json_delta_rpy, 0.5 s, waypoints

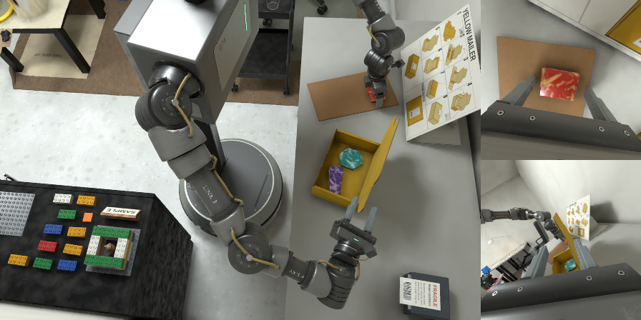R 582 -202 1051, 9 100 0, 94 -8 -32, 51. L 543 345 827, 18 9 -98, 44 -90 0, 96. Base. Camera 441 -595 2101, -21 36 -91, 93 36 -7

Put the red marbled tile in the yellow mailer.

{"right": {"position": {"x": -0.3, "y": -0.1, "z": 0.2}}, "left": {"position": {"x": 0.5, "y": 0.7, "z": -6.9}, "rotation": {"roll": 0.1, "pitch": -0.2, "yaw": 0.0}, "grip": 0.58}}
